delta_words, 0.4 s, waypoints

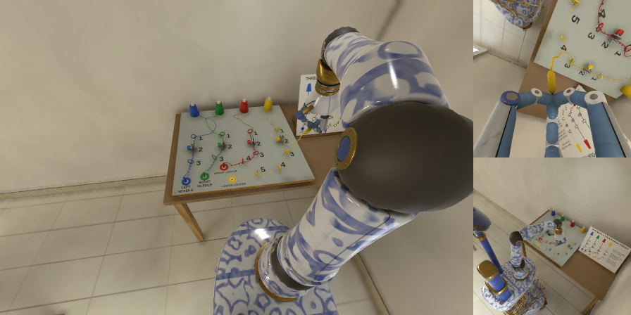R 261 386 440, 15 98 11, -8 -10 99, 0, tips 0 -7 133, 7 5 133, -6 4 132. Base. Head -6 51. Camera 1427, 0 78 62, 100 0 0

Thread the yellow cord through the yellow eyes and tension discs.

R right 110 down 49 away 26 tipaway 2 cw 6 tipright 3t500502498i496497497m503497497 B500500500 E501500
